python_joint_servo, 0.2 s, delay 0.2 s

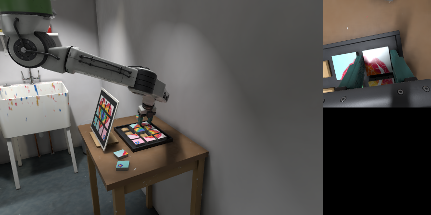R joints 49 72 -109 70 -84 50 -46, 888 -13 31, 17 33 -93, 89 -45 0, 53. Torso joints 502. Base. Camera -35 -734 525, 79 52 -32, 55 -84 1
arm.servo_j([0.860, 1.265, -1.904, 1.219, -1.467, 0.878, -0.807])
arm.gripper.move(0.053)
torso.move(0.502)
base.move(0.000, 0.000, 0.000)

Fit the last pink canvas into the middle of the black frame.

arm.servo_j([0.746, 1.350, -1.871, 1.215, -1.474, 0.891, -0.562])
arm.gripper.move(0.064)
